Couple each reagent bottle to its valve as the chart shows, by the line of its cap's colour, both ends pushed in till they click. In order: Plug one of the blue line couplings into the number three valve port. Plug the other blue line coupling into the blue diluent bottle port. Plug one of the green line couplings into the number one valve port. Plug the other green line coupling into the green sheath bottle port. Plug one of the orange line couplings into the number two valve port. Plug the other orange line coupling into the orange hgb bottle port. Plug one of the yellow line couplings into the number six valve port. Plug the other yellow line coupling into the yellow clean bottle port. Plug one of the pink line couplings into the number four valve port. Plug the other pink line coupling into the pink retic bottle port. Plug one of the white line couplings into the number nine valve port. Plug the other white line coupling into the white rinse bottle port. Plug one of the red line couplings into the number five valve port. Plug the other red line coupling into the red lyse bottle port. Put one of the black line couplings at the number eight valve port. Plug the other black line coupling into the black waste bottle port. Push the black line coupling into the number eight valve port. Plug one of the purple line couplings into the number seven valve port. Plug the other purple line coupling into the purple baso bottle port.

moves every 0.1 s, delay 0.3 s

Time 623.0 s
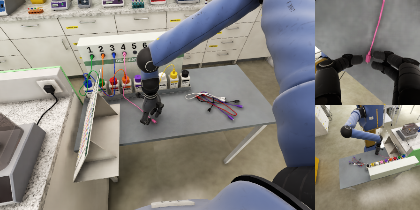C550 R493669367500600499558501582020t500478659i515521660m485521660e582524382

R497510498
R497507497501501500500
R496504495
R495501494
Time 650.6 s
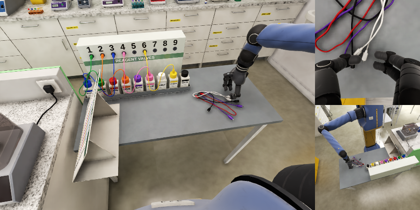C550 R613669411500600500496500600030t500473658i515525660m485525660e668544327

R501500499500498500500
R503503500501496500500
R505508502501495500500
R505511502500495500500
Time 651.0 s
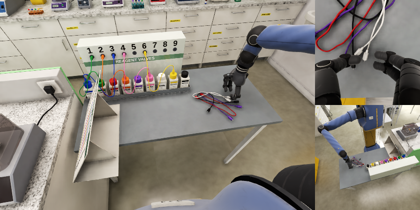C550 R613670411500600499496501600030t500473658i515525660m485525660e669545327

R503511502500496500500
R501509502
R500505503
R499501506
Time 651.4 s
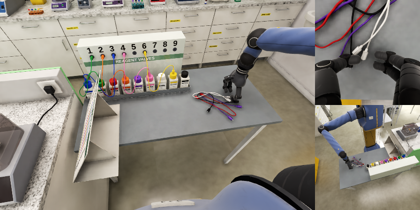C550 R615673412500600500489500599030t500473658i515525660m485525660e668546328

R498499507t500500501
R499498507
R500498508
R499499508
